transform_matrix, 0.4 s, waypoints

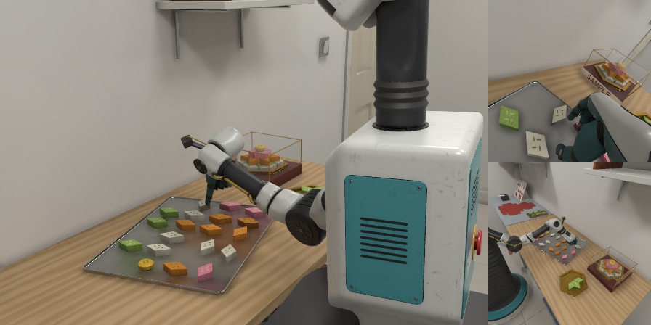R 613 -497 61, 24 9 -97, 40 -92 1, 28, tips 15 17 124, 15 77 125, 6 44 74, -10 41 66, -21 39 59. Base. Camera -116 653 610, 45 -84 -32, -88 -47 -2
matrix: 0.885 0.399 0.240 0.613 0.388 -0.917 0.095 -0.497 0.258 0.009 -0.966 0.061; gripper: 0.028; thumb: 0.015 0.017 0.124; index: 0.015 0.077 0.125; middle: 0.006 0.044 0.074; ring: -0.010 0.041 0.066; little: -0.021 0.039 0.059
base: 0.000 0.000 0.000

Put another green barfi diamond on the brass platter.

matrix: 0.763 0.613 0.207 0.704 0.591 -0.790 0.164 -0.372 0.264 -0.003 -0.965 0.049
